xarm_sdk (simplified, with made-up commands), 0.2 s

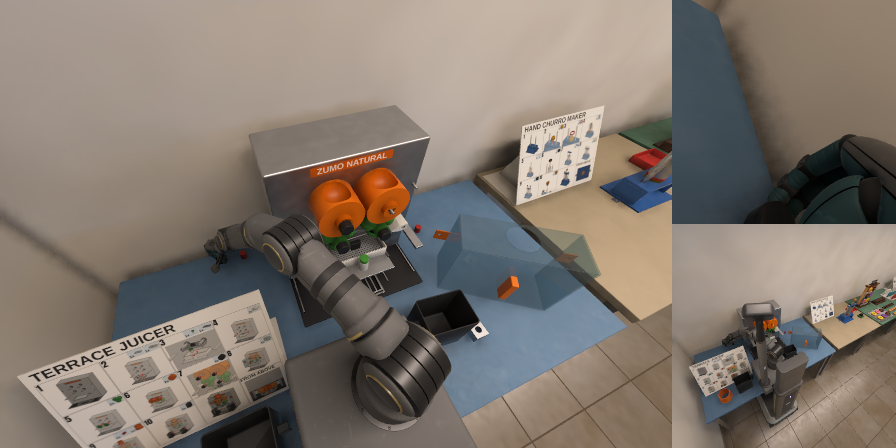R 591 324 37, 6 4 -100, 78 62 7, 26, tips 13 19 104, 17 57 105, 3 57 105. Base. Camera 12 133 786, 60 -23 -77, -36 -93 0
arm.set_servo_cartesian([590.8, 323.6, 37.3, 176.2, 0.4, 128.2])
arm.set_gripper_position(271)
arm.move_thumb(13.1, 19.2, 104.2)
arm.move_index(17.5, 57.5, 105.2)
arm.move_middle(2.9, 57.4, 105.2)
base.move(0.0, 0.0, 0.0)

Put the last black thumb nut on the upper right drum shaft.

arm.set_servo_cartesian([588.1, 295.4, 73.6, 179.1, 5.4, 132.3])
arm.set_gripper_position(109)
arm.move_thumb(13.1, 24.7, 103.2)
arm.move_index(17.2, 53.9, 104.3)
arm.move_middle(3.1, 54.9, 104.4)
base.move(0.2, 0.0, 0.0)
